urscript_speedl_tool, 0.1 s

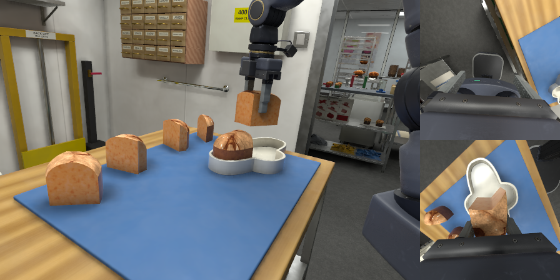R 128 118 674, 0 100 0, 46 0 -89, 55. L 166 -36 81, 0 100 0, -40 0 92, 110. Base. Camera 281, 2 31 95, 100 -7 0

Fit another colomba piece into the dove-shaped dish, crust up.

speedl(in_tool([0.006, 0.006, 0.050, 0.00, 0.00, 0.00]), a=5) # right
rq_move(134) # right
speedl(in_tool([0.000, 0.000, 0.000, 0.00, 0.00, 0.00]), a=5) # left
rq_move(0) # left
set_base([0.000, 0.000, 0.00])
